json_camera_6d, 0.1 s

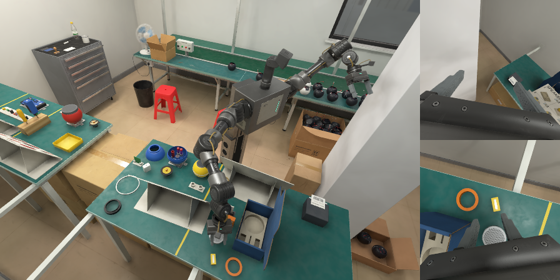R 40 481 990, -3 92 39, -99 2 -10, 48. L 836 -253 1151, 26 96 -10, -93 22 -31, 110. Base. Camera 1140, 5 -73 -68
{"right": {"position": [0.040, 0.481, 0.990], "rotation": [0.101, 0.393, -0.914, -0.995, 0.016, -0.103], "gripper": 0.048}, "left": {"position": [0.836, -0.253, 1.151], "rotation": [0.274, -0.172, -0.946, -0.925, 0.221, -0.308], "gripper": 0.110}, "base": [0.000, 0.000, 0.000]}

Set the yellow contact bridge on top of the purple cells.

{"right": {"position": [0.021, 0.523, 0.997], "rotation": [0.066, 0.397, -0.915, -0.997, -0.002, -0.073], "gripper": 0.048}, "left": {"position": [0.836, -0.253, 1.151], "rotation": [0.274, -0.172, -0.946, -0.925, 0.221, -0.308], "gripper": 0.110}, "base": [0.000, 0.000, 0.000]}
